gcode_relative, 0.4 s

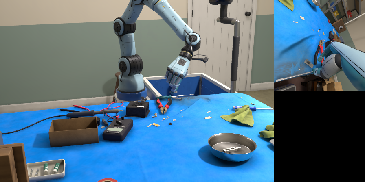R 113 481 54, 28 -19 -94, 55 84 0, 17, tips 17 31 148, 18 80 149, 7 52 88, -12 48 79, -26 46 71. Camera 562 1871 497, -17 -94 -29, -98 19 -3

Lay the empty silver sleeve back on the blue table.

G91 G1 X-12.9 Y7.4 Z-7.0 A-8.3 B-12.1 C0.8 S17.3
